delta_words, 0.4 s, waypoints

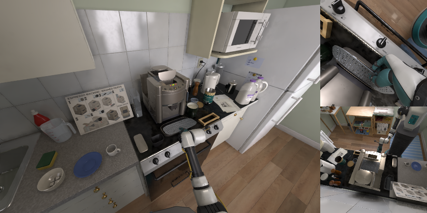R 143 607 519, -41 21 89, 20 97 -14, 0, tips 15 39 124, 25 51 125, 6 49 123, -10 43 56, -22 42 50. Base. Camera 1576, -1 60 80, 100 1 0

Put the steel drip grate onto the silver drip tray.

R left 3 down 14 away 9 tipnear 3 tipright 1 open 1t501527487i497490496m499486491r500499501l501500500 B500500500
